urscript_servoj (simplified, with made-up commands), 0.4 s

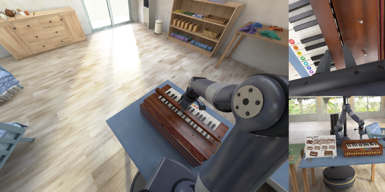R joints -29 33 91 0 57 -49, 439 215 198, 0 0 -100, -98 21 0, 30. Torso joints 495. Base. Camera 1 201 775, 50 38 -78, 61 -79 0
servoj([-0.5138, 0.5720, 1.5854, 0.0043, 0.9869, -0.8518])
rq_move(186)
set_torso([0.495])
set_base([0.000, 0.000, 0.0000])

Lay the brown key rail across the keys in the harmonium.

servoj([-0.5090, 0.5893, 1.5923, 0.0043, 0.9623, -0.8562])
rq_move(255)
set_base([0.000, 0.000, 0.0004])
